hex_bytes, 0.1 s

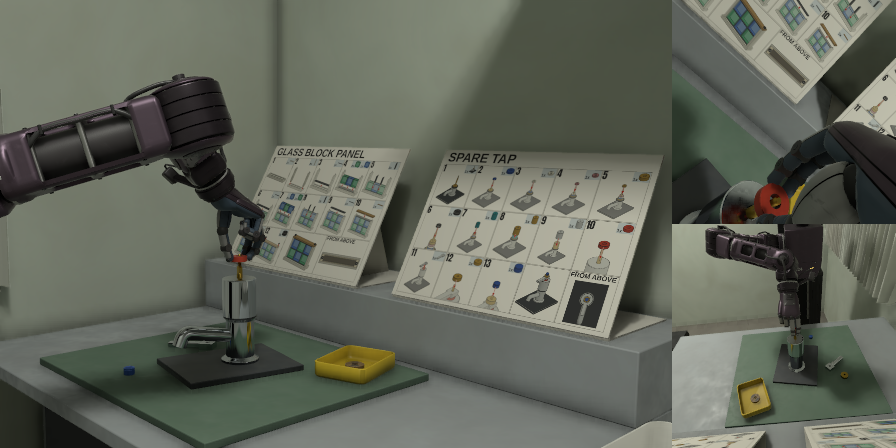R -160 198 1283, 0 100 0, 75 1 66, 21, tips 13 22 105, 21 55 106, 5 55 105, -9 35 47, -18 35 43. Camera 1202, 0 11 99, 100 -1 0

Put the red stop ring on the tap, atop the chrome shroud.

7FF801857800800800EE0800800800800800800800800800800800800800800800
